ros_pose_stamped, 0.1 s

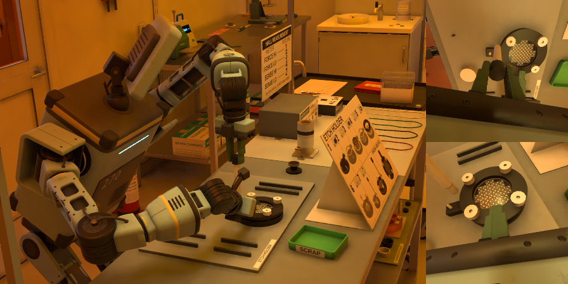R 572 -44 55, 10 82 -56, 99 -11 1, 0. L 495 40 172, 0 0 -100, 97 -23 1, 25. Base. Camera 1175 -1488 832, -42 84 -34, 90 43 -5
right_pose: {position: {x: 0.5722, y: -0.0437, z: 0.0552}, orientation: {x: -0.657, y: -0.589, z: -0.354, w: 0.309}}
right_gripper: {position: 0.0000}
left_pose: {position: {x: 0.4951, y: 0.0396, z: 0.1724}, orientation: {x: 0.786, y: 0.618, z: 0.001, w: 0.003}}
left_gripper: {position: 0.0252}
base: {forward: 0.0000, left: 0.0000, turn_left: 0.000}

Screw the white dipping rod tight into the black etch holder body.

right_pose: {position: {x: 0.5718, y: -0.0439, z: 0.0473}, orientation: {x: -0.661, y: -0.591, z: -0.345, w: 0.307}}
left_pose: {position: {x: 0.4820, y: 0.0084, z: 0.1724}, orientation: {x: 0.663, y: 0.748, z: -0.003, w: 0.003}}
left_gripper: {position: 0.0193}
base: {forward: 0.0001, left: 0.0000, turn_left: 0.000}
